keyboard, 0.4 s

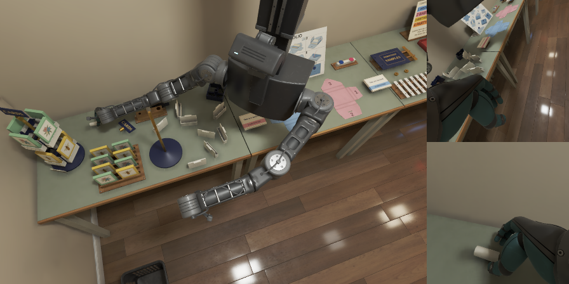R -717 1283 839, -46 88 -10, -25 -2 97, 46, tips 15 16 124, 24 78 125, 6 77 125, -10 40 66. L -68 1117 264, -10 96 -26, -35 -28 -90, 23, tips 15 -28 125, 24 -66 126, 6 -66 125, -10 -40 66. Base. Camera 1311, -1 88 47, 100 1 0

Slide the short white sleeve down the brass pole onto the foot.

R> a8 f17 s2 L> x1
